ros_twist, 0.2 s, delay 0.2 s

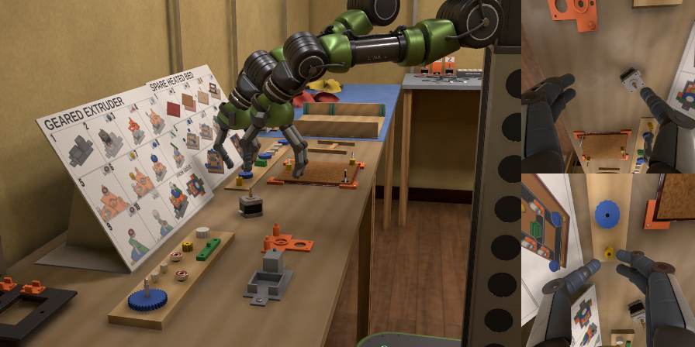R 509 123 64, 0 0 -100, -100 -8 0, 21, tips 0 -19 145, 12 19 146, -12 19 146. L 368 329 117, 0 0 -100, 99 -14 0, 94, tips 0 56 146, 12 -54 147, -12 -55 147. Base. Camera 80 1456 444, 26 -92 -28, -96 -26 -2

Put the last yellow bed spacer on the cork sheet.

right_twist: {linear: {x: 0.001, y: -0.002, z: -0.061}, angular: {x: 0.00, y: 0.00, z: 0.00}}
right_gripper: {position: 0.022}
right_thumb: {thumb_x: 0.000, thumb_y: 0.000, thumb_z: 0.000}
right_index: {index_x: 0.000, index_y: 0.000, index_z: 0.000}
right_middle: {middle_x: 0.000, middle_y: 0.000, middle_z: 0.000}
left_twist: {linear: {x: 0.000, y: 0.000, z: 0.000}, angular: {x: 0.00, y: 0.00, z: 0.00}}
left_gripper: {position: 0.094}
left_thumb: {thumb_x: 0.000, thumb_y: 0.000, thumb_z: 0.000}
left_index: {index_x: 0.000, index_y: 0.000, index_z: 0.000}
left_middle: {middle_x: 0.000, middle_y: 0.000, middle_z: 0.000}
cmd_vel: {linear: {x: 0.000, y: 0.000}, angular: {z: 0.00}}
